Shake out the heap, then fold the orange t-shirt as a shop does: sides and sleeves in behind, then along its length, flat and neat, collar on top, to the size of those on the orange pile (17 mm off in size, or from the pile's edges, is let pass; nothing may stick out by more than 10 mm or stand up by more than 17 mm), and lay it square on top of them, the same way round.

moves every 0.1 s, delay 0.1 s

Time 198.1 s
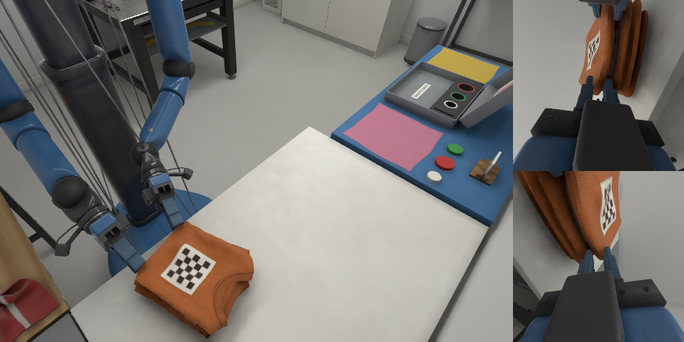C549 R436663323570543443536410476022e340624413 L453663349549526417477596516022e439629474

R497493502507499509500 L498492502509497511500
R499493500507499510500 L500492500511496511500
R500492498508499510500 L501492499512495511500
R501491498509499510500 L502491498511495511500
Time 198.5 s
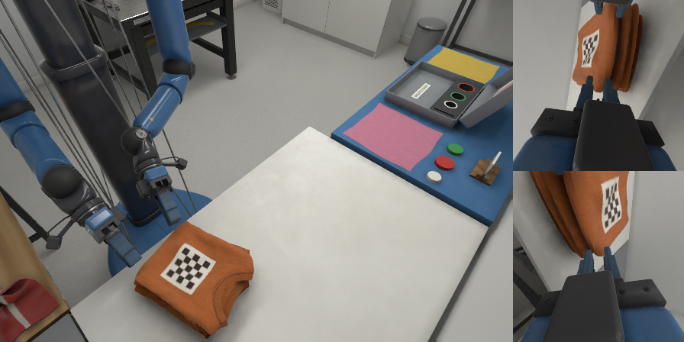C549 R435660324564558449548419468022e341624412 L451660351547545424460588528022e439629474

R501491498508499510500 L503490498511495510500
R502492498508499511500 L503491498511495510500
R502494498509499511500 L503493498512495511500
R502496498509499510500 L502495498512495511500
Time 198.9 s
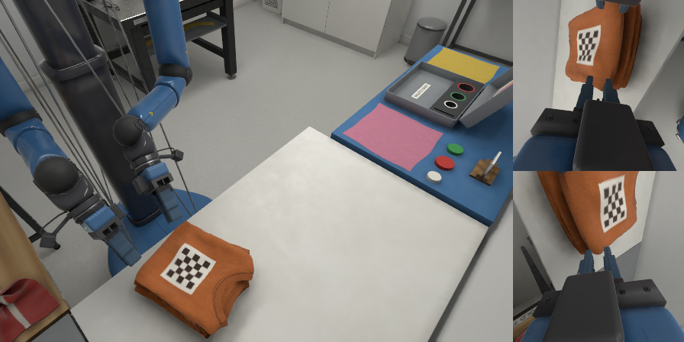C549 R435656323554573458561432459022e347627405 L453656350544564437445574538022e437629466

R502498498509498510500 L502497497512496510500
R503499497509499511500 L503499497513497510500
R503500497509499511500 L505500497513497510500
R505500497509499510500 L506500497513497510500
